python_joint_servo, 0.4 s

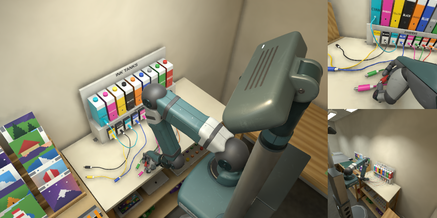R joints -7 69 135 -72 46, 434 81 0, 25 47 -85, 88 -47 0, 14, tips 17 26 106, 17 68 109, 6 44 74. Torso joints 788. Base. Camera -110 531 1197, 46 -50 -74, -73 -68 1
arm.servo_j([-0.122, 1.206, 2.361, -1.256, 0.800])
arm.gripper.move(0.014)
arm.move_thumb(0.017, 0.026, 0.106)
arm.move_index(0.017, 0.068, 0.109)
arm.move_middle(0.006, 0.044, 0.074)
torso.move(0.788)
base.move(0.000, 0.000, 0.000)

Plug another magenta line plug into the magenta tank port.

arm.servo_j([-0.177, 1.197, 2.342, -1.226, 0.805])
arm.gripper.move(0.013)
arm.move_thumb(0.017, 0.027, 0.106)
